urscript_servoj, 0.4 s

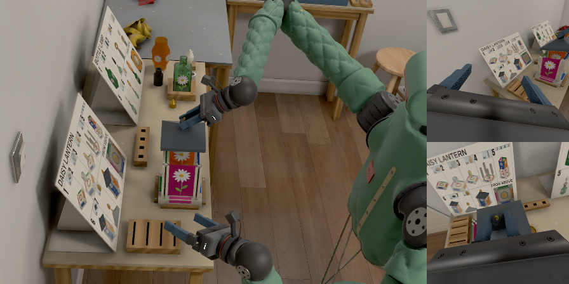R joints 119 57 -109 134 -129 74 87, 707 -215 1009, 80 -2 -60, -3 -100 0, 27. L joints 29 29 1 131 -118 67 -29, 716 230 1037, 74 -67 -11, -64 -63 -43, 110. Torso joints 488. Camera 800 1238 2115, -10 -77 -63, -99 6 9
servoj([2.0839, 0.9938, -1.9097, 2.3449, -2.2537, 1.2985, 1.5154]) # right
rq_move(193) # right
servoj([0.4991, 0.5008, 0.0261, 2.2824, -2.0569, 1.1711, -0.4985]) # left
rq_move(0) # left
set_torso([0.488])

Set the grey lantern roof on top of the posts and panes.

servoj([2.0524, 0.8917, -1.9050, 2.3397, -2.2822, 1.3383, 1.6100]) # right
rq_move(254) # right
servoj([0.4992, 0.5012, 0.0269, 2.2835, -2.0559, 1.1714, -0.4982]) # left
